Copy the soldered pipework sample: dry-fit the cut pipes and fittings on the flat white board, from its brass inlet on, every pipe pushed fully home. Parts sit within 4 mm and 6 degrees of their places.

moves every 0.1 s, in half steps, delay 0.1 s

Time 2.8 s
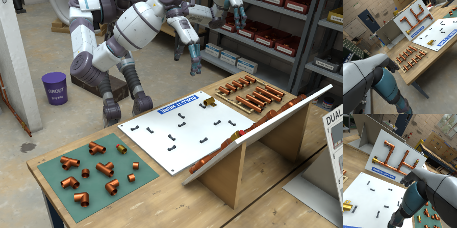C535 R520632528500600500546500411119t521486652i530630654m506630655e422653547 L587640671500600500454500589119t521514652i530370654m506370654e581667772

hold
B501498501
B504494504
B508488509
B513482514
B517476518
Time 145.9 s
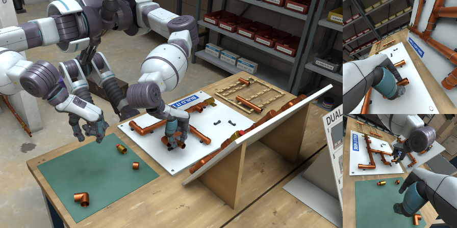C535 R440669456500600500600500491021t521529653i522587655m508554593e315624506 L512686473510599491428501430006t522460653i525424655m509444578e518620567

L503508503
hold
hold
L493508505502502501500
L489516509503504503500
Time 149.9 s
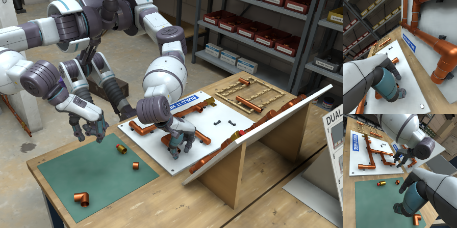C535 R440668456500600500600500492021t521529653i522587655m508554593e315624506 L516692469500600501427501432018t522469653i523415655m508445593e506628562

Lt499498500i500503500
Lt499495500i500507500
L500500500
Lt500495500i501507500
Lt500496500
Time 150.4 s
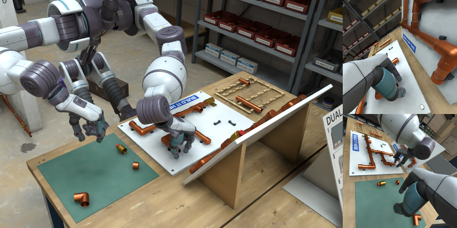C535 R440668456500600500600500492021t521529653i522587655m508554593e315624506 L516692468501600501427502432011t521465653i523421655m508445593e506628562

Lt500496500
Lt500499500i500503499
Lt500498500i500500499
L499500502
L496500505
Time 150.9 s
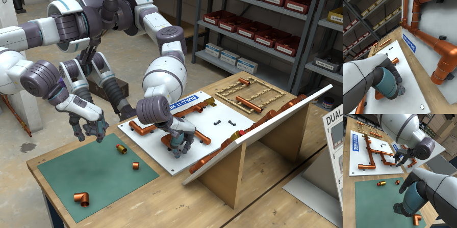C535 R440668456500600500600500492021t521529653i522587655m508554593e315624506 L516692468501600501427502432004t521460653i524426654m508445593e506628562

L492502506t500499500i500499501
L492502509
L491500511
L492498509e513490509
L492500509e510488506
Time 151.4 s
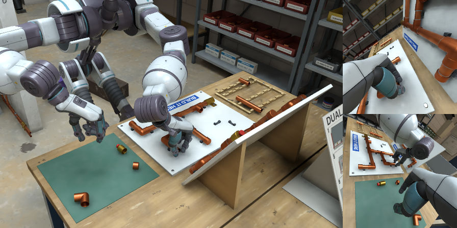C535 R440668456500600500600500492021t521529653i522587655m508554593e315624506 L514693471501600501427502432004t522459653i524425655m508445593e509628563

L495500506
hold
L499500502
hold
hold
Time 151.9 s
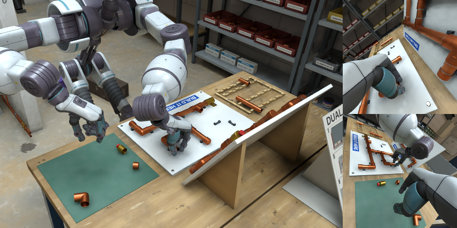C535 R440668456500600500600500492021t521529653i522587655m508554593e315624506 L513693472501600501427502432004t522459653i524425655m508445593e511626564

hold
R503500503500508500500 L503498497t500503500i499497500
R506500505500518500500 L504492495t500506500i499494500
R508500509498526499500 L503472497t500507500i499493500e494480498
R509498511498532499500 L503452503e502460504
R510498513500536500500 L522442524499500502500e537442521
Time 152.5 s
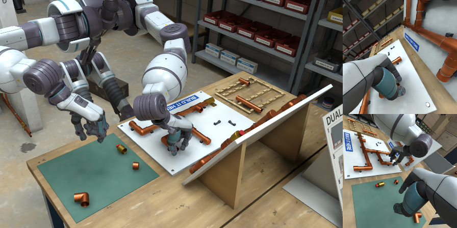C535 R442669457500600500598500480021t521529653i522587655m508554593e314624507 L513690471501600502427502432011t521464653i523420655m508445593e510625563

R511500515500538500500 L542446549e573438541
R514502514500538500500 L565460569e597446559
R515500513499538502500 L572478579e602458569
R512500513499538502500e505494497 L576490583e591448572
R514500515498538499500e511490493 L573496584e571428574
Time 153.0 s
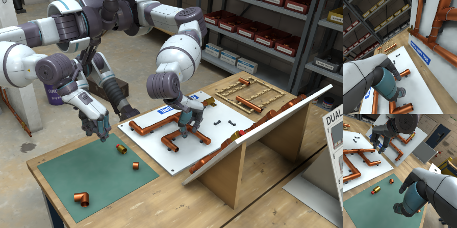C535 R444669461500600501586500448021t521529653i522587655m508554593e313624508 L525679484501600500427501432014t521466653i523418655m508445593e528611575

R511500515500538500500 L575498585e565438571
R512498513500536500500 L575496585
R515500513499536502500 L578500585
R515500513499538502500 L576502583e560470577
R512500513499538502500 L575502582e546454579
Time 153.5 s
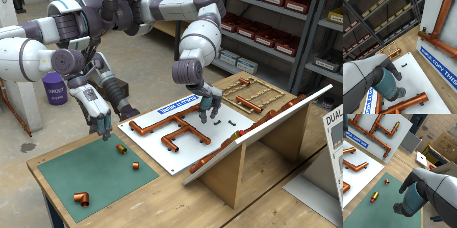C535 R448668464501600500563500422021t521529653i522587655m508554593e317622505 L545678506501600500427501432014t521466653i523418655m508445593e548598595

R511500515500538500500 L572496582e544464577
R511502515500538500500 L573498584e549482581
R515500513500538503500 L576500583e549490584
R515500513500538503500 L576500583e545490586
R514500514500538503500 L575502582e546506584
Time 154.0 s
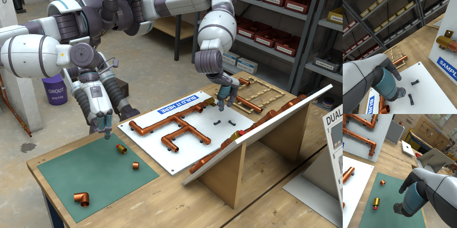C535 R451668468501600500532500405021t521529653i522587655m508554593e326619500 L565678528500600501427501432014t521466653i523418655m508445593e561591617

R512502513500538503500 L573502581500500500500
R512502513500538503500 L573504581
R514502512499538502500 L570508578
R512504513500538503500e557480480 L561510570e524506570
R514506514502538501500e558480481 L547516553e515504550
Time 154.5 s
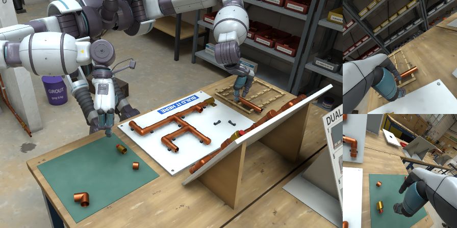C535 R454669471502600500497500400021t521529653i522587655m508554593e339615495 L584679549500600501426500432014t521466653i523418655m508445593e572593640

R512506513502538501500e560484482 L533520536e509506529
R512510513500538503500 L517516517
R512512513500538503500
R514512512502538501500
R514512514502538501500e556482490
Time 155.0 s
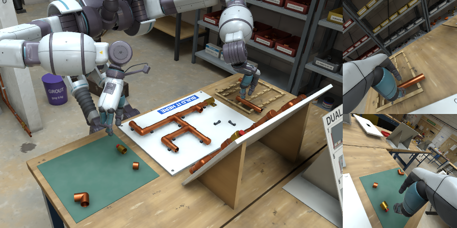C535 R458671474501600499463500407021t521529653i522587655m508554593e353612490 L592683558500600501427500432014t521466653i523418655m508445593e575594648

R514518514502538501500e558468494
R514520514500536503500e558464497
R511528512502534501500e551468499
R509536511502532501500e545488496
R508540506502524501500e537492497
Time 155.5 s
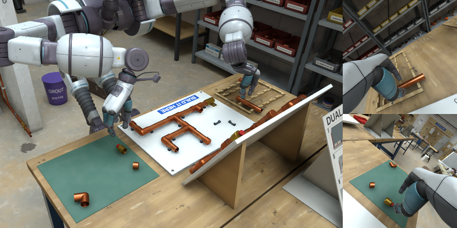C535 R461676478501600500434501425021t521529653i522587655m508554593e367605489 L592683558500600501427501432014t521466653i523418655m508445593e574594648

R503544505502514501500e527490499
R502526501500506500500e514486502
Re507496501
hold
hold
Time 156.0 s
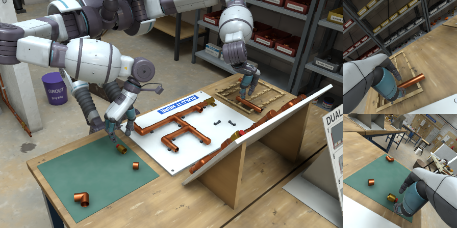C535 R462684479501600500425501434021t521529653i522587655m508554593e373603489 L592682558500600501427501432014t521466653i523418655m508445593e574594648

R505500485 L511500499
R506504474 L521502497
R505518475 L524510497
R502530486 L520518496
R500536494 L511526499
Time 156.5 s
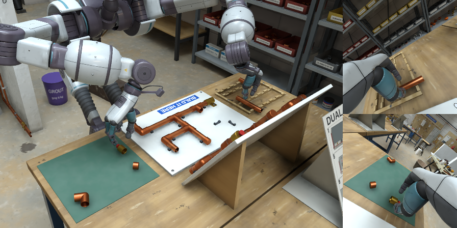C535 R463685475501600500425501434021t521529653i522587655m508554593e373604488 L595683557500600501427501432014t521466653i523418655m508445593e575595647

R501536498e505512497 L506528500
R500534500e507506498 L502530501
R500528500e507508498 L500528500
R500516500 L500526500
L500522500
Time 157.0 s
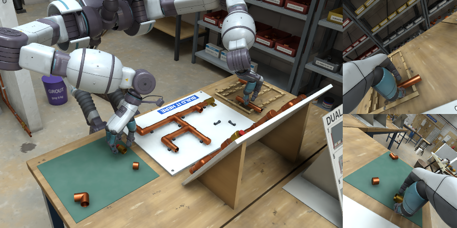C535 R463694475501600500425501434021t521529653i522587655m508554593e375607488 L597691557500600501427501432014t521466653i523418655m508445593e576599646

L500512500
hold
hold
hold
R498500499500502500500t500501500i500497500 Lt500498500i500504500
R497500500500504500500t500504500i501494500 L500500497t500494500i501507500
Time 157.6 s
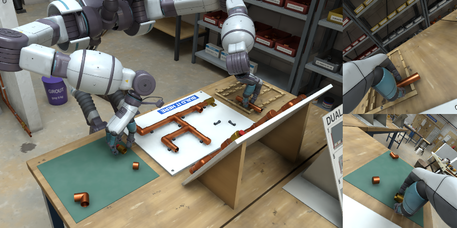C535 R463695475501600500425501434021t521529653i522587655m508554593e375608487 L597694557500600501427501432014t521466653i523418655m508445593e576600646

Li501507500
Rt500504500i501494500 Lt500495500i501507500
Rt500504500i501494500 Lt500498499i500505498
Ri501494500 Lt501491497i502511496m500500497
Rt500504500i500499500 Lt501484495i502516494m501501496
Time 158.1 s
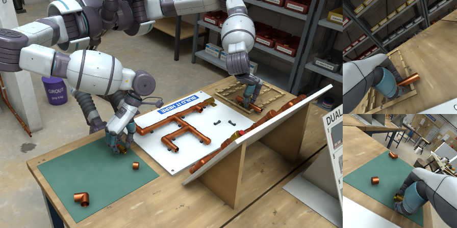C535 R463694475501600500424501435012t522534653i524579655m508554593e375608487 L597693557500600501427501432008t521462654i524424656m508445593e576600645

Rt500505499i500494498m500500499 Lt502481494i503517494
Rt501511497i502487496m500499496 L500500500t502482495m500500496
Rt502516495i503482494 Lm500500496
Rm500500496 Lm500500496
Rt501517495i502482494m500500496 Lm500500496
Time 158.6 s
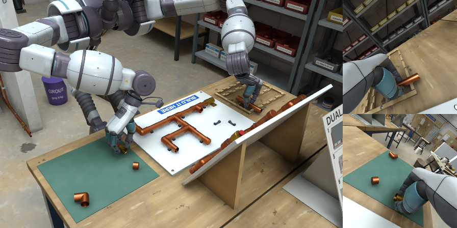C535 R463695475501600500424501435009t522536653i524577655m508554590e375608487 L597694557500600501427501432006t521461653i524425655m509446587e576601645

R500496500m500500496
R500476500m500500496 Lm500500496
R500456500500498500500
R508448499498486499500t502517496m500500496 Lm500500497
R516452500498474499500
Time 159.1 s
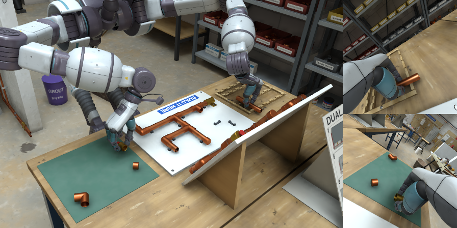C535 R463690475501600500424501434009t521536653i524576655m509554584e374606488 L597694557500600501427501432006t521461653i524425655m509446581e576600645

R521464500497466500500i503483495m500500496e489474507 Lm500499498
R523478498497462500500
R524486497498460499500m500501498
R524490497498462499500
R523490498498462499500
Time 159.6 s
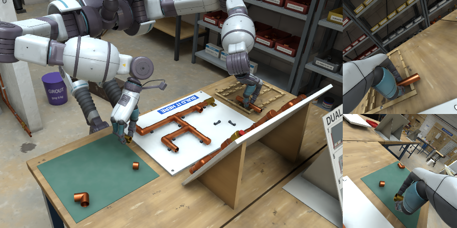C535 R468682474501600499448500415009t521536653i524577655m509555579e371602489 L597694557500600501427501432006t521461653i524425655m509445579e576600645

R523492498497462497500e480494504
R523494498497462497500e480494504
R523494498498462499500e479500503
R523496498498460499500e476514500
R523498498497460497500e469532497
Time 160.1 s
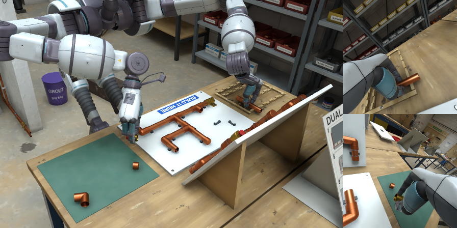C535 R474679473502600497480498402009t521536653i524577655m509555579e367601490 L597694557500600501427501432006t521461653i524425655m509445579e576600645

R523498498497462497500e476530498
R523498498497462497500
R524496497498462499500
R522498495498462499500
R524500497497462497500t503517495m500501500
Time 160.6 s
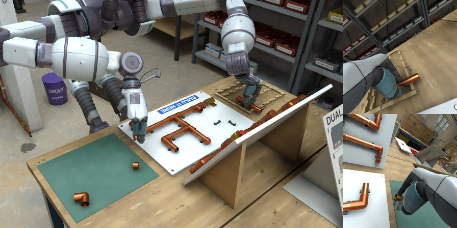C535 R481679473503600496516495401009t521536653i524577655m509555579e361606490 L597694557500600501427501432006t521461653i524425655m509445579e576600645

R523500498497462497500e476504503
R523498498498462499500e483500504
R523498498497462500500
R523500498497462500500 Lt503483495i502516495
R524500497498460499500
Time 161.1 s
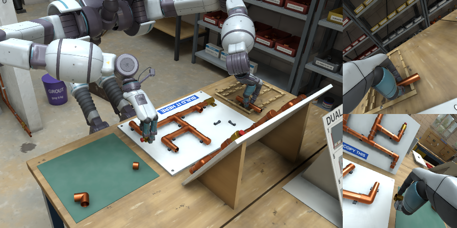C535 R487678472504600494549493413009t522536653i524577655m509556579e357607490 L597694557500600501427501432006t521461653i524425655m509445579e576601645

R522502495498460499500e486508501
R521502497497462497500e493502502
R523500498497462500500
R523502498497462500500
R524500497497462500500
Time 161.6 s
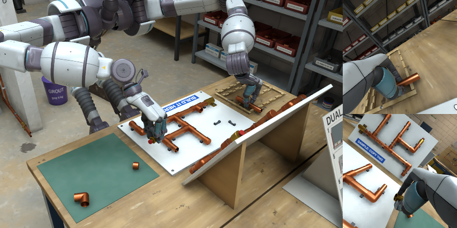C535 R493678472505600493576491436009t522536653i524577655m509556579e356608490 L597694557500600501427501432006t522461653i524425655m509445579e576601645

R522502495497462500500
R524502497497462500500e510498498
R523502498497462500500e513498498
R523500498497462500500e515498497
R523502498497462500500
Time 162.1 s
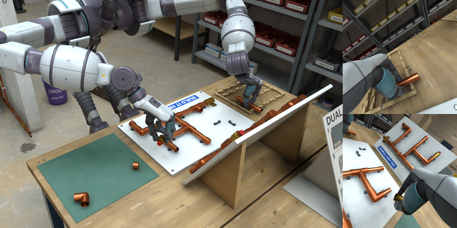C535 R500679471507599491594491467009t522536653i524577655m509556579e358609490 L597694557500600501427501432006t522461653i524425655m509445579e576600645

R524500497497462500500
R524502497496462502500
R524504497496462502500
R525504498496462502500
R523506498497462503500
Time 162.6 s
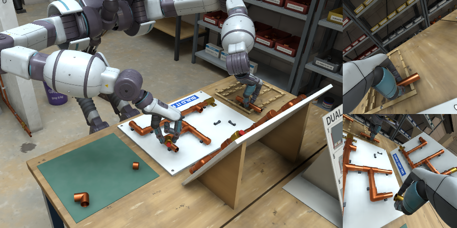C535 R506679470508599490600492501009t522536653i524577655m509556579e364612488 L597694557500600501427501432006t522461653i524425655m509445579e576601645

R523506498496462505500e541518493
R525506498495462503500
R525506498495462503500
R523514498495462503500
R524514497496462502500
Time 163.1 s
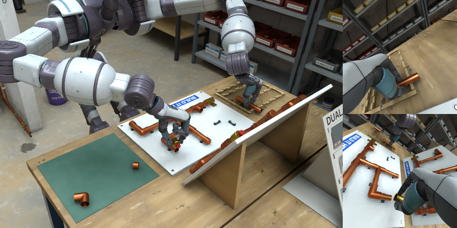C535 R512681470509599489593496536009t522536653i524577655m509556579e375618486 L597694557500600501427501432006t522461653i524425655m509445579e576600645

R520522498497466503500e544520498
R517528499497474503500
R511534499497486503500
R504536501
R498524499
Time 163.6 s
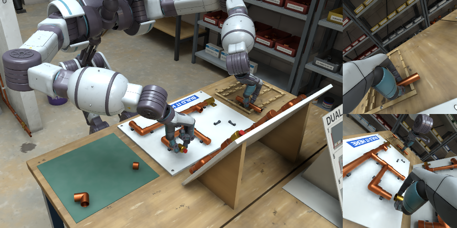C535 R517687469510599488581499559009t522536653i524577655m509556579e386624485 L597694557500600501427501432006t522461653i524425655m509445579e576600645

R498506499498500499500
hold
hold
R497502503498504499500
R495504506498508496500
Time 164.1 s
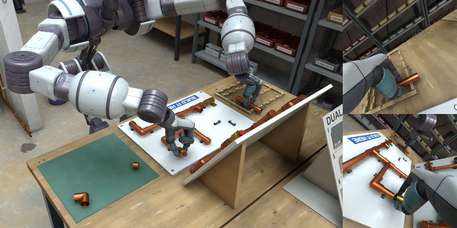C535 R517690469510599487581499559009t522536653i524577655m509556579e385626485 L597694557500600501427501432006t522461653i524425655m509445579e576600645

R494504508498506496500
R495502506
R498502506
R496502505
hold
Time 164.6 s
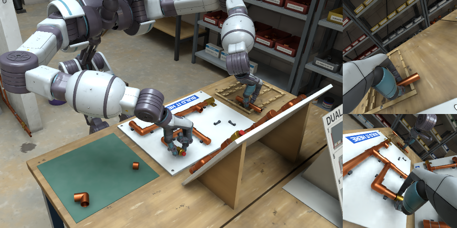C535 R516691471512598486583498556009t522536653i524577655m509556579e382626485 L597694557500600501427501432006t522461653i524425655m509445579e576600645

R497502500
R499502502
R497502503
R497502503503500503500e503496500
R496500505508500506500e507494501
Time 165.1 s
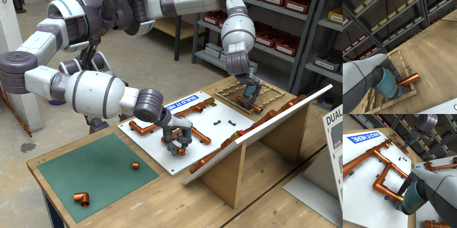C535 R515691471512598486582498556009t522536653i524577655m509556579e381626485 L597694557500600501427501432006t522461653i524425655m509445579e576600645

Re508498499
hold
hold
hold
hold
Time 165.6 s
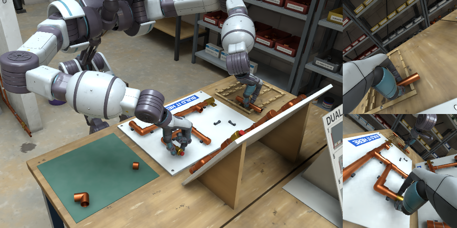C535 R515692472509599489583499556009t522536653i524577655m509556579e383626485 L597694557500600501427501432006t522461653i524425655m509445579e576601645

hold
R500502500506500505500
R499502502511500509500t503517495
R497502503512500510500
R496500505511500509500
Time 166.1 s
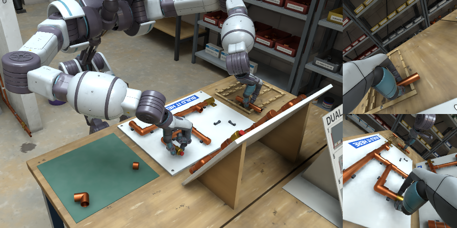C535 R514692472505600494583499556009t522536653i524577655m509556579e385626485 L597694557500600501427501432006t522461653i524425655m509445579e576601645

R495500506509500508500
R495500506506500505500
R496500505e499492502
hold
R499498502
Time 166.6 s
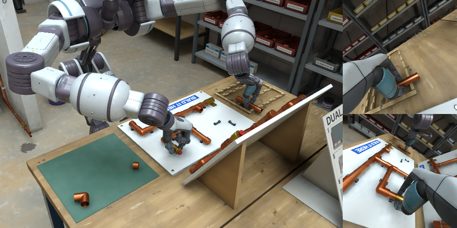C535 R513692474500600500583500556009t523536653i524577655m509556579e387626485 L597694557500600501427501432006t522461653i524425655m509445579e576600645

hold
hold
hold
R500500500t502512497i502487496 L500480500
Rt500503499i500496499 L497458497e493474505
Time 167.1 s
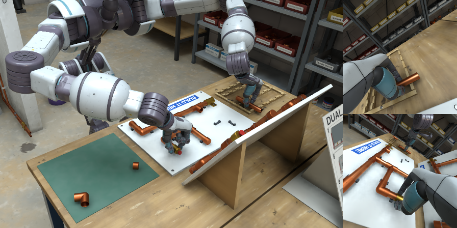C535 R513692474500600500583500556009t523536653i524577655m509556579e387626485 L597694557500600501427501432006t522461653i524425655m509445579e576600645

Rt500499500i500501500 L482440487498500499500
L461436475497500497500
Ri500501500 L441448458495500496500
R500496500t500499500i500501500 L426468445497500495500e478478449
R500480500t500497500i499503500 L417486440495500496500e474482438
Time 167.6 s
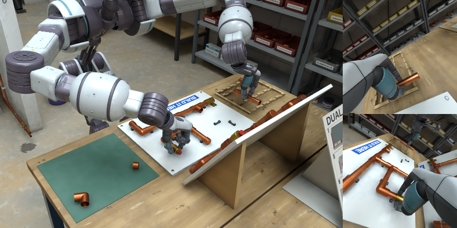C535 R513692474500600500583500556012t522534653i524579655m509556579e387626485 L590680552502600498427500432006t522461653i524425655m509445579e573594643

R495460496t500492500i499509499m500500502 L416494439494498495500e474490435
R479446482500504500500t500494500i499507499m500498509 L417498440494498495500e474496435
R460444463500508500500t499497500m500498509 L417500440494500495500e471498433
R439460445500510500500t499501500m500499509 L417506440494500495500e469500434
R427478435500512500500m500500506 L419512441494500498500e468502436
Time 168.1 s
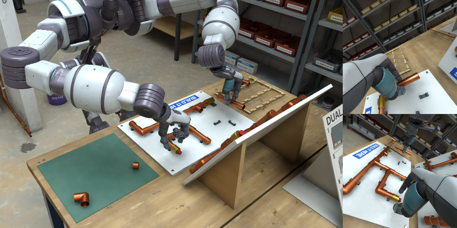C535 R509682470500600500584500554022t522528653i523587654m509554586e383621485 L568679536507599493427501432006t522461653i524425655m509445579e566591626

R423488427500514500500m500500503 L434526451494500498500
R422496428502514501500m500500502e446502504 L453538468497500497500
R423500429502512501500e447502507 L477540483
R425498431500512500500e454504505 L494532495
R423500429499512502500e454504508 L500520500
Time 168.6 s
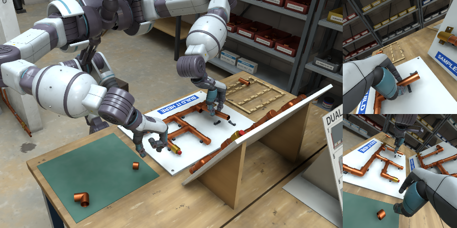C535 R489678452501600501590499544021t521529653i523587654m509554592e367621486 L553686525510599490427501432006t522461653i524425655m509445579e560594613

R422498428499514502500e461502506
R423498429500514500500e462504507
R422502431500514500500e466508505 L499500502
R422502428499512502500e471506507
R422502428499512502500e478500505
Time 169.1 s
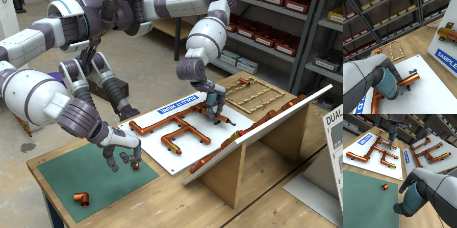C535 R468678433501600501594499533021t521529653i523587654m509554592e357623488 L553688525510599490427500432006t522461653i524425655m509445579e560596612

R423502429499514502500
R425504431499514502500
R430510435499512502500
R437514441500510500500e493506502
R453522457499508502500e498502499
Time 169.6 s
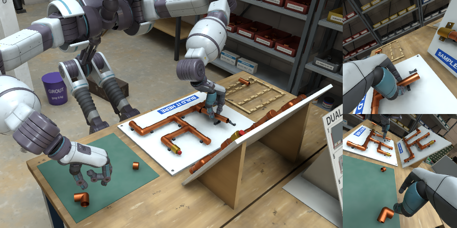C535 R448679415500600500598499522021t521529653i523587654m509554592e352625489 L553688525510599489427500432006t522461653i524425655m509445579e560595612

R471522473499506502500
R486514488
hold
hold
hold
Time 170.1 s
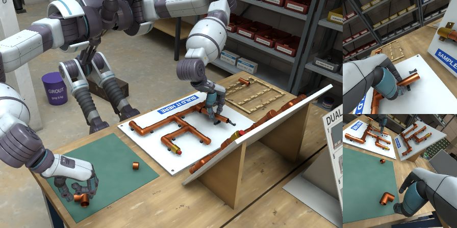C535 R441684408500600500598500517021t521529653i523587654m509554592e351626489 L553688525510599490427500432006t522461653i524425655m509445579e560596612

R505502512 L499506504
R509506523 L498512506500502503500
R509516521500502500500 L496512507
R505526512 L496506505500500500500
R502536504 L496504505
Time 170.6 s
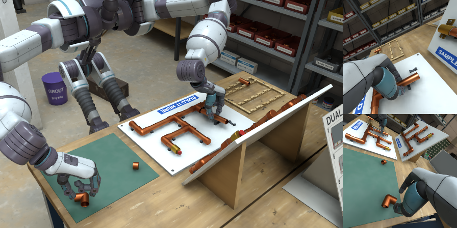C535 R442686412500600500599500516021t521529653i523587654m509554592e348627490 L552690526509599490426499432006t522461653i524425655m509445579e561597613

R500538500 L496502505
R500534500 L497498503
R500526500 L499496502
R499514502 L499496502
R500504500 L497496503
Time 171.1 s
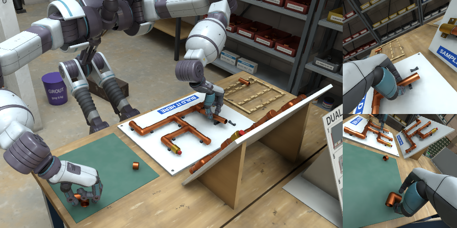C535 R442694412500600500599500516021t521529653i523587654m509554592e348630490 L552690527509599490427500432006t522461653i524425655m509445579e561597613

Re499494502 L497500503505500504500
L497504503508500506500
hold
L499502502
hold
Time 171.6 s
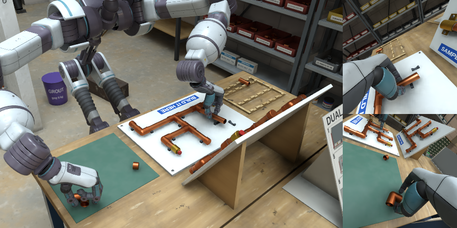C535 R442694412500600500599500516021t521529653i523587654m509554592e349630490 L551691527506600493427500432006t522461653i524425655m509445579e561597613

hold
R499500502t500501500 L500502500505500504500
R499502502500502500500t500505500i500497500 L497506500509500508500
L495508503511500509500
Rt500504500i500497500 L495508506508500506500
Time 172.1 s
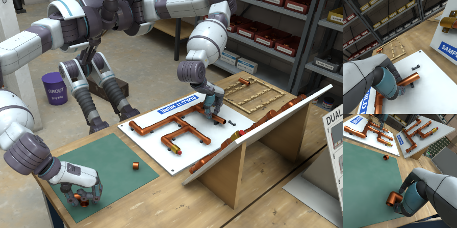C535 R442695412500600500599500516019t521531653i523587654m509554592e348630490 L551691528504600496427500432006t522461653i524425655m509445579e561598612

Rt500504500i500496500 L495504506
L495502506502500501500
Rt500504500i500496500 L496500505
Rt500504500i501496500
Rt500499500i500499500
